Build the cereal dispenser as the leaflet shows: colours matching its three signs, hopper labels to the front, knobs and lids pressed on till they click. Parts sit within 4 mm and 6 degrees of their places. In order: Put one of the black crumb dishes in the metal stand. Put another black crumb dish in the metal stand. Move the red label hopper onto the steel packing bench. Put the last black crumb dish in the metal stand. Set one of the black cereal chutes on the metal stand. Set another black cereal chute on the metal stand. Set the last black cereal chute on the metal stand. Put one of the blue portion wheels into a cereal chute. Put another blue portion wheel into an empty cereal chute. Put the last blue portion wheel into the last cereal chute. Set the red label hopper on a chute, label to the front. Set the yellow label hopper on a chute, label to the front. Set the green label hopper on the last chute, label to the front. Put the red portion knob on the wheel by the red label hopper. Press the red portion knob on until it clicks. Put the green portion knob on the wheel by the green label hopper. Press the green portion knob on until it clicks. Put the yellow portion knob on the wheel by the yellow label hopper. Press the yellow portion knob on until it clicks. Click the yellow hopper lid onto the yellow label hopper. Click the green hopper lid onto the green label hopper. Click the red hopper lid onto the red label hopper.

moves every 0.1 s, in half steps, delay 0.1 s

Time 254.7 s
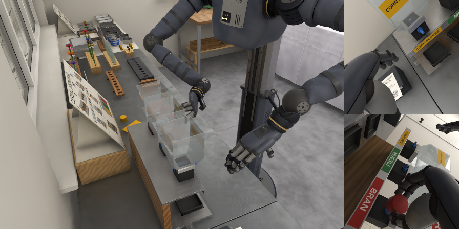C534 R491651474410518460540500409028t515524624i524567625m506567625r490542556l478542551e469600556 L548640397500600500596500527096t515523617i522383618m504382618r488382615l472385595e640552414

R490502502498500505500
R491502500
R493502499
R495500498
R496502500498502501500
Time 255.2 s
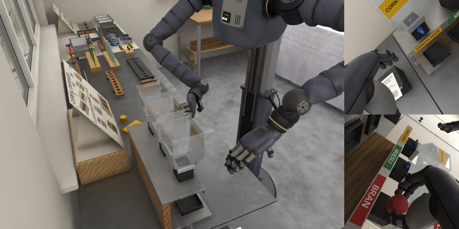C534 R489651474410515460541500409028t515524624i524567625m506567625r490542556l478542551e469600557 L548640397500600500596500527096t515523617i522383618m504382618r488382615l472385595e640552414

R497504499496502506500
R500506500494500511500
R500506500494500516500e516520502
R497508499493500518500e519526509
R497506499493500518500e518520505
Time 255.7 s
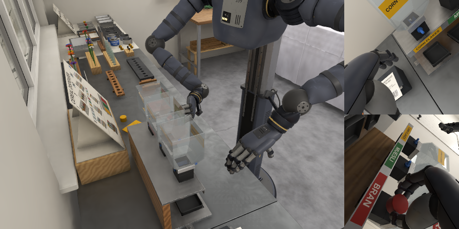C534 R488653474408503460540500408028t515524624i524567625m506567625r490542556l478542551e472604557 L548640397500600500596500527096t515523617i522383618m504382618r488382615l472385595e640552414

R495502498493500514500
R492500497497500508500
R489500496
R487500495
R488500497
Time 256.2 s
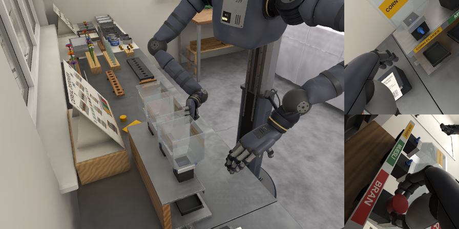C534 R486653473408496460540500408028t515524624i524567625m506567625r490542556l478542551e473605557 L548640397500600500596500527096t515523617i522383618m504382618r488382615l472385595e640552414

hold
hold
hold
R500500500t500511498i499494499m500494499r500501500
Rt500501500i500499500m500499500r500500499
Rt500498500i500501500m500501500r500499500
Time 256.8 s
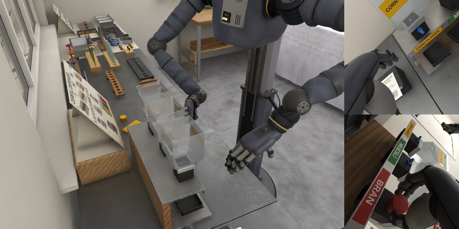C534 R485653473408496460540500408029t515524624i524567625m506567626r490542556l478542551e473604557 L548640397500600500596500527096t515523617i522383618m504382618r488382615l472385595e640552414

Rt500498500i500503500m500503500r500499500
Rt500497500i500504500m500504500
R501500502t500494500i500508500m500508500r500500502l500499501
R509500505t500495500r500499503l500499503
R518500507t500497500r500499507l501497504
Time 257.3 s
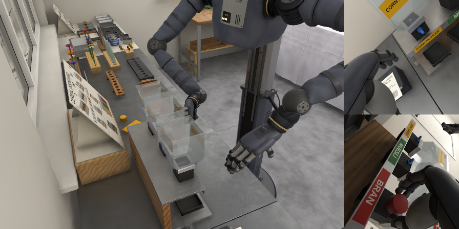C534 R486653473408496460540500408041t515518624i524574626m506574626r490541557l478541551e473605557 L548640397500600500596500527096t515523617i522383618m504382618r488382615l472385595e640552414

R522500510l501499506
R522500506l500500504
R519494489r500500502l501500503
R518488470r500500502l500500502
R513488464r500500502
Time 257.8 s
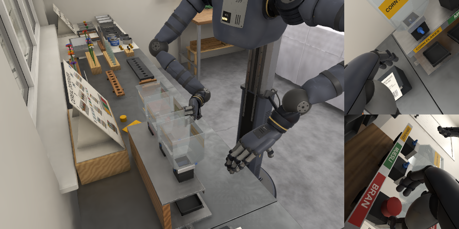C534 R491652473408496460540500408045t515516624i524577625m506577626r490540564l479539558e476606555 L548640397500600500596500527096t515523617i522383618m504382618r488382615l472385595e640552414

R506490469r500500502l500500502e512510497
R498494481e505508507
R491500493
R484506494
R479514492t501502500
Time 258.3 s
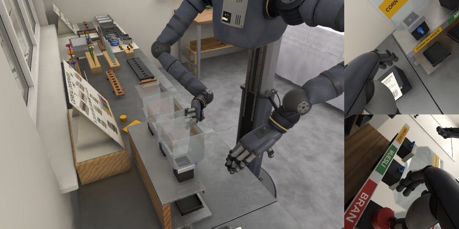C534 R492650467408496460540500408046t513515624i524577625m506577626r490540566l478539560e477608555 L548640397500600500596500527096t515523617i522383618m504382618r488382615l472385595e640552414

R474520490t504502500
R467522488t509503501
R461522486t514504502
R457522486499498498500t517505502e496498506
R456516489t519505502e493496509
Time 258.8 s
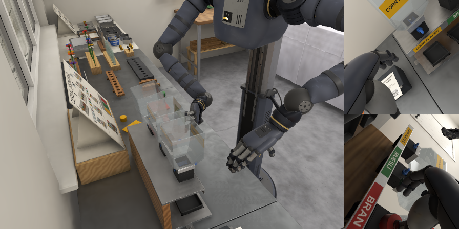C534 R491654466408495461539500408048t503514623i524577625m506577626r490540566l478539560e480610554 L549639397499600500596501527096t515523617i522383618m504382618r488382615l472385595e640552414

R457508491t522507501e487492510
R466496493t524507501e485492515
R475488498t525507501e482492519
R483486501t523507500
R489488500t520507500
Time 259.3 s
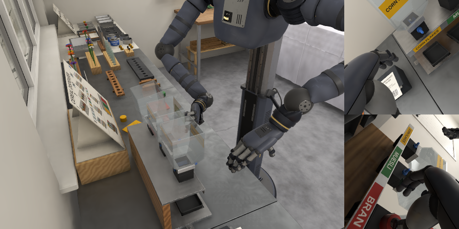C534 R491653466408495462538500408045t514517624i524577625m506577626r490540566l478539560e480611557 L549640397499600500596501527096t515523617i522383618m504382618r488382615l472385595e640552414

R491490500t516506499
R496492502t507503499
R502496504t502501500
R511500506t498499500
R520500511t495498501
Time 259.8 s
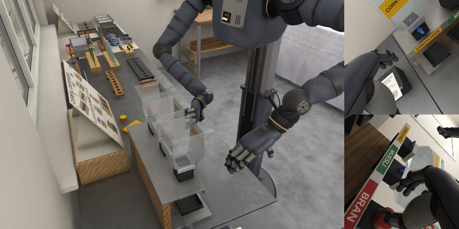C534 R492650467408496461539500408040t530521624i524577625m506577626r490540566l478539560e479611558 L548640397500600500596500527096t515523617i522383618m504382618r488382615l472385595e640552414

R524500511t489496501
R517500508t488496500
hold
Rt495499500
hold
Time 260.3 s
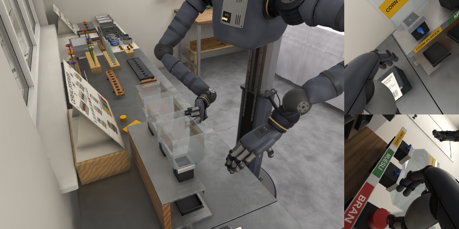C534 R496650469408496460540500408045t516517624i524577625m506577626r490540566l478539560e480612559 L548640397500600500596500527096t515523617i522383618m504382618r488382615l472385595e640552414

Rt499500500
hold
R499502518500500496500t500493500i500507500m500507500
R495504548498502486500e484494533
R489508581496502476500e474490561
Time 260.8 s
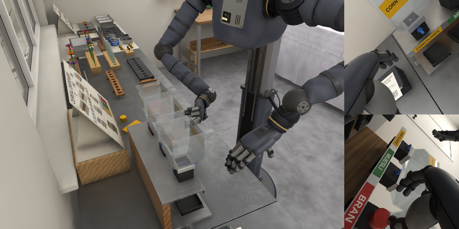C534 R496651471408498460540499408051t515514625i524580626m506580626r490540566l478539560e479611562 L548640397500600500596500527096t515523617i522383618m504382618r488382615l472385595e640552414

R484512608495504467500e470486585
R479514623493506464500e470480601
R478512625493506459500e471470604
R477512621494506457500e475460607
R476512620495508454500e478452605
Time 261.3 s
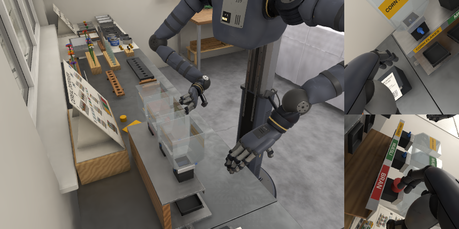C534 R491655501411526463533481407058t515510625i524583625m506584626r490540566l478539560e471604588 L548640397500600500596500527096t515523617i522383618m504382618r488382615l472385595e640552414

R474514620497512453500e483442606
R475514622499512452500e499436618
R475512622501514452500e507426621
R475512622501516452500
R472514621503516451500e521408602
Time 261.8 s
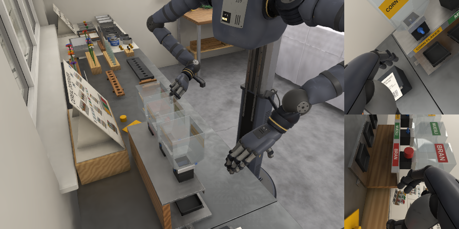C534 R485660534428563471511470405058t515510625i524583625m506584626r490540566l478539560e470585619 L548640397500600500596500527096t515523617i522383618m504382618r488382615l472385595e640552414

R471514619503518451500
R471514619503520453500
R471516619506520454500
R472518621507520456500
R470518622508522457500
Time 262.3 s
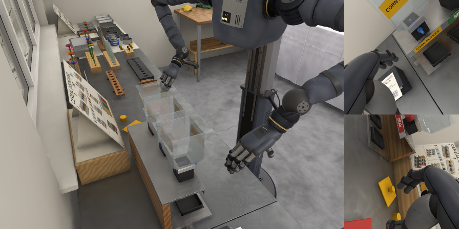C534 R479665567458589484482475405058t515510625i524583625m506584626r490540566l478539560e479560639 L548640397500600500596500527096t515523617i522383618m504382618r488382615l472385595e640552414

R471522619508524459500
R471528618508524459500
R474538610509524461500
R477552597509524466500
R482562569507518475500
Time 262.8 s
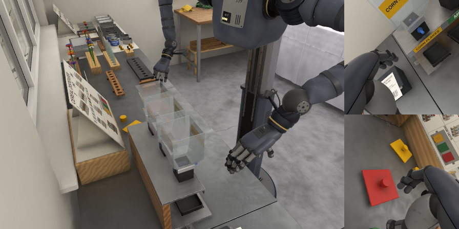C534 R473674599491600497457493410058t515510625i524583625m506584626r490540566l478539560e483552644 L548640397500600500596500527096t515523617i522383618m504382618r488382615l472385595e640552414

R491564534505510487500
R497550508
hold
R502504499500500500500
hold
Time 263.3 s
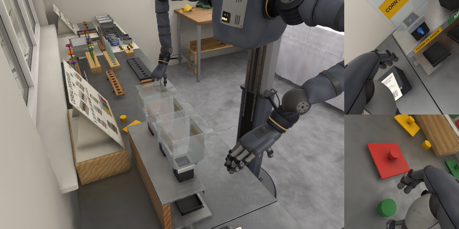C534 R471685606500600500451500413058t515510625i524583625m506584626r490540566l478539560e480560640 L548640397500600500596500527096t515523617i522383618m504382618r488382615l472385595e640552414

hold
hold
R500526500t500507500i500495500m500495500
R502550499
R502548499i500495500m500495500e481548471
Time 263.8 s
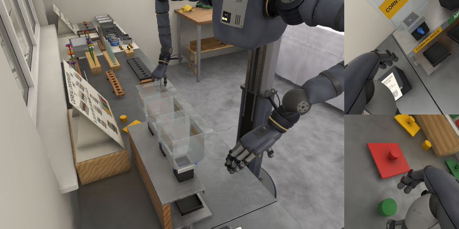C534 R472689606500600500451500413053t515513625i524581625m506581626r490540566l478539560e478565638 L548640397500600500596500527096t515523617i522383618m504382618r488382615l472385595e640552414

R500532500t500504500i500495500m500494500
R497516499t500504500i500495500m500494500
Rt500504500i500495500m500494500
Rt500504500i500495500m500494500
Rt500504500i500495500m500494500
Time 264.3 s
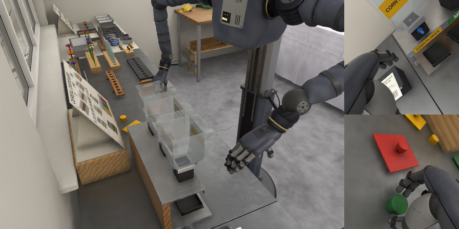C534 R472695606500600500451500413038t515520625i524574625m506572626r490540566l478539560e476569635 L548640397500600500596500527096t515523617i522383618m504382618r488382615l472385595e640552414

R500500500t500505500i500495500m501494500
Rt500505500i500495500m501494500
Rt499500500i500494500m500499500
Rt500505499i500498500m500497499
Rt501514496i499496498m499493497r500500498l500500498
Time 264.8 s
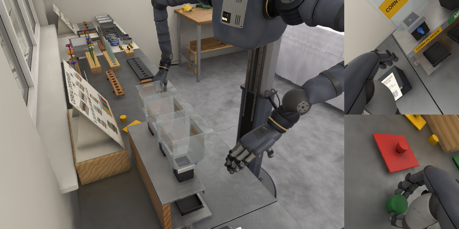C534 R472695606500600500451500413031t515521625i524567626m506567626r490540566l478539560e476569635 L548640397500600500596500527096t515523617i522383618m504382618r488382615l472385595e640552414

R500496500t502523494i499493498m499490496r500500497l501500497
R503470492499498503500t502524493i498490497m499488495
R506442480499494507500t501522494r500500497l501501497
R516432447496488515500r500500497
R529436416492484521500l501500498
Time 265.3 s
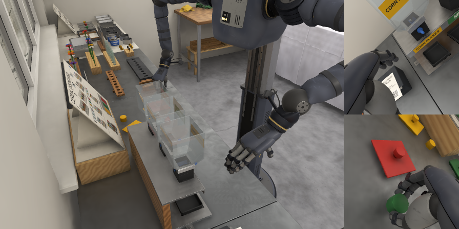C534 R473687603496600500453498412027t516525624i523567625m505567625r490540562l479540556e479561639 L548640397500600500596500527096t515523617i522383618m504382618r488382615l472385595e640552414

R535446391491482526500i499490497r500500497l500500498
R538460383492480527500
R539470378493478529500r500501497l500500498
R538474381495480528500
R539474378495480528500r500501498l500501498e474560455
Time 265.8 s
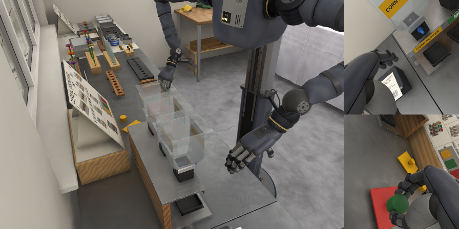C534 R481675572473596490472482406027t516525624i524567625m505567625r490540558l479540553e477567636 L548640397500600500596500527096t515523617i522383618m504382618r488382615l472385595e640552414

R539476378494480531500e473572442
R539478378495482533500e478580435
R539480378495482533500r500501499l500501499e484584428
R539478378497482534500e491586419
R538478377498484536500e496586410
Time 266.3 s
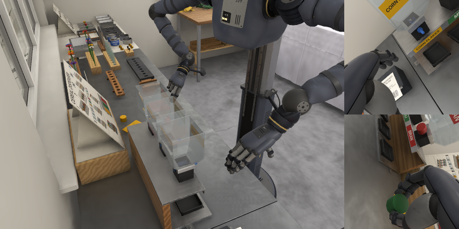C534 R491668539449584479495473404027t516525624i524567625m505567625r490541557l478541551e471588618 L548640397500600500596500527096t515523617i522383618m504382618r488382615l472385595e640552414

R540480378498484536500t500522494r499502499e503582403
R539480378498484536500e510574398
R539480378500486535500e516566392
R536478377500486535500e521558388
R536480377502486534500e525548387
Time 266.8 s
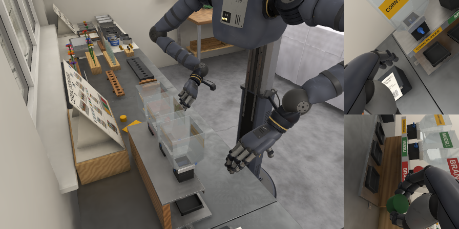C534 R500662506429563471517475405027t515525624i524567625m505567625r490543556l478542551e474607589 L548640397500600500596500527096t515523617i522383618m504382618r488382615l472385595e640552414

R536480377504488533500e531540386
R535478376504490533500e536530386
R533480376504490533500e538520387
R529480376504490533500e539508389
R524480376505490533500e541498393
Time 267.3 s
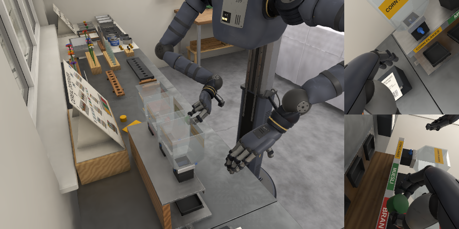C534 R509656472415539465533486407027t515525624i524567625m505567625r490543556l478542551e484615559 L548640397500600500596500527096t515523617i522383618m504382618r488382615l472385595e640552414

R509482380505492531500e534488402
R492484392506492528500
R470490421504494520500
R457496451502496510500
R467500479
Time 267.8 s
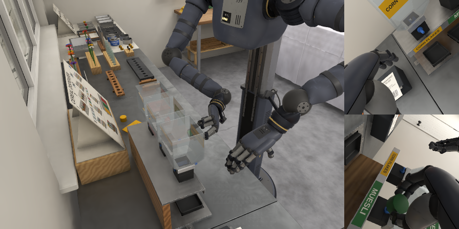C534 R507651445410519461540499408027t515525624i524567625m505567625r490543556l478542551e489611540 L548640396500600500596500527096t515523617i522383618m504382618r488382615l472385595e640552414

hold
hold
hold
R500500500
hold
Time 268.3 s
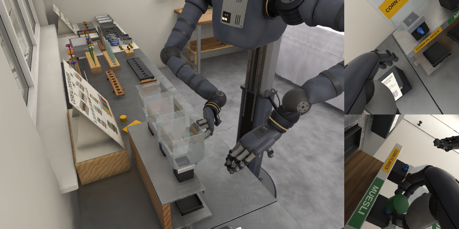C534 R504651443410519460540499409027t515525624i524567625m505567625r490543556l478542551e489610540 L548640397500600500596500527096t515523617i522383618m504382618r488382615l472385595e640552414

R496500502
R492500501498498501500
R488500498
R488500498498498501500
R490500498500498500500
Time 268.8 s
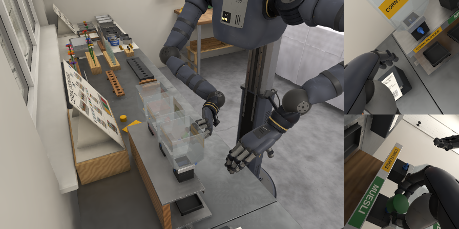C534 R502651443411518459542499409027t515525624i524567625m505567625r490543556l478542551e487610541 L548640397500600500596500527096t515523617i522383618m504382618r488382615l472385595e640552414

R493502499
hold
R498504501499500503500
R500506500497500508500
R500506500495500513500
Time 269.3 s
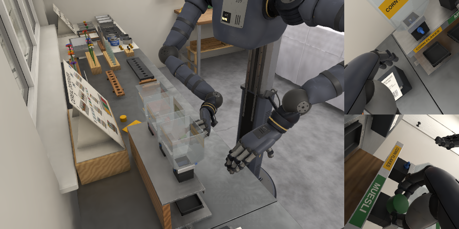C534 R501652442411517458542499409027t515525624i524567625m505567625r490543556l478542551e488610541 L548640397500600500596500527096t515523617i522383618m504382618r488382615l472385595e640552414

R499506498493500518500
R497506499491500519500
R496504500492500517500
R493502499496500511500
R492500497498500505500
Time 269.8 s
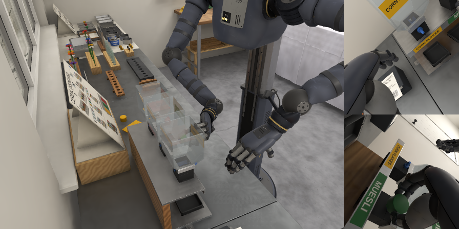C534 R500652442409500458542500409027t515525624i524567625m505567625r490543556l478542551e491611540 L548640397500600500596500527096t515523617i522383618m504382618r488382615l472385595e640552414

R489500496e502504505
R489500496e501506508
R490500498e501504506
hold
hold
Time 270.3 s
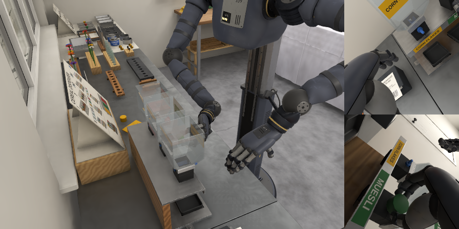C534 R498652441409499458542500409027t515525624i524567625m505567625r490543556l478542551e491612541 L548640397500600500596500527096t515523617i522383618m504382618r488382615l472385595e640552414

hold
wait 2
R497500499
hold
R498500501
hold
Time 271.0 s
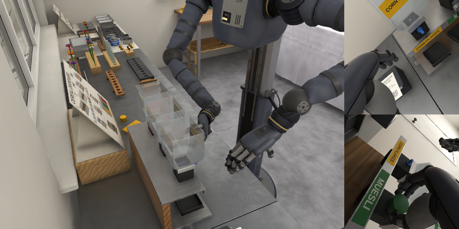C534 R498652441409499458542500409027t515525624i524567625m505567625r490543556l478542551e491612541 L548640397500600500596500527096t515523617i522383618m504382618r488382615l472385595e640552414

hold
Rt501518495i499491498m500490497
Rt500508498i499496499m500496498
Rt500499500i500501500m500501500
R500500500t500498500i500502500m500502500
Rt500497500i500503500m500503500
R501500502t500496500i500504500m500504500
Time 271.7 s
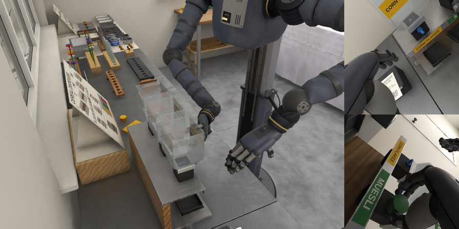C534 R498652441409499458542500409031t515522624i524569625m505569626r490543556l478542551e491612541 L548640397500600500596500527096t515523617i522383618m504382618r488382615l472385595e640552414

R509500505t500493500i500507500m500508500r500498504l500499503
R519500509t500495500i500506500
R524500511m501504500r500498507l501498506
R525498507r500500504
R521494489i500501500r500500504l500500503e517508495
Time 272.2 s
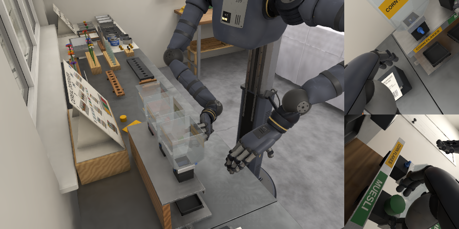C534 R502653443409499458542500409045t515516624i524576625m506577626r490541561l478540556e493613541 L548640397500600500596500527096t515523617i522383618m504382618r488382615l472385595e640552414

R518488470l500500502e526510491
R513486464r500500502e530512494
R506490469t500501500r500500502e527512497
R498494481l501500501e518508501
R491500493r500499501e509506505
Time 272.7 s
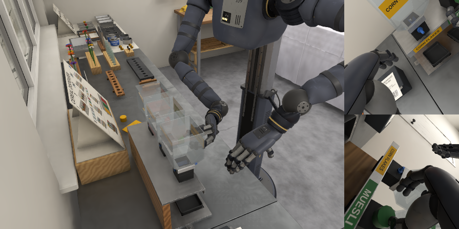C534 R505650436409499458542500409046t514516624i524577625m506577626r490541565l478539559e500616540 L548640397500600500596500527096t515523617i522383618m504382618r488382615l472385595e640552414

R482508495t501501500e505504507
R478516494e506506504
R474520491e505504502
R465522489t505500501e503502501
R458524488t508501501
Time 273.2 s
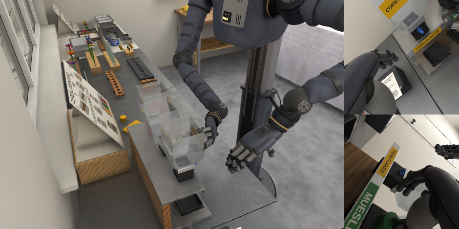C534 R504652435409498458542500409046t508516623i524577625m506577626r490540566l479539559e503618541 L549640397499600500596501527096t515523617i522383618m504382618r488382615l472385595e640552414

R453522488t512502502e496498500
R453518488t516502502e490498502
R455512491t520504502e485498505 L489504494
R463502496t523505502e485502515 L487504495
R474494500t525505502e489506524
